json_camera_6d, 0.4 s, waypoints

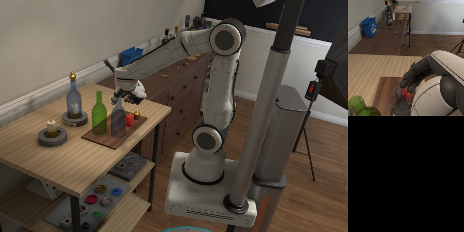R -251 -78 1418, -54 51 67, 59 -34 73, 48, tips 21 32 176, 34 101 178, 9 101 178, -14 57 94, -30 56 85. Base. Camera 864, 11 -86 -49
{"arm": {"position": [-0.251, -0.078, 1.418], "rotation": [-0.598, -0.793, 0.117, 0.593, -0.340, 0.730], "gripper": 0.048, "thumb": [0.021, 0.032, 0.176], "index": [0.034, 0.101, 0.178], "middle": [0.009, 0.101, 0.178], "ring": [-0.014, 0.057, 0.094], "little": [-0.030, 0.056, 0.085]}, "base": [0.000, 0.000, 0.000]}

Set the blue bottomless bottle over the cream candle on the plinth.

{"arm": {"position": [-0.251, -0.078, 1.418], "rotation": [-0.597, -0.794, 0.115, 0.593, -0.340, 0.730], "gripper": 0.043, "thumb": [0.021, 0.035, 0.176], "index": [0.034, 0.098, 0.178], "middle": [0.009, 0.097, 0.178], "ring": [-0.014, 0.057, 0.093], "little": [-0.030, 0.055, 0.085]}, "base": [0.000, 0.000, 0.000]}
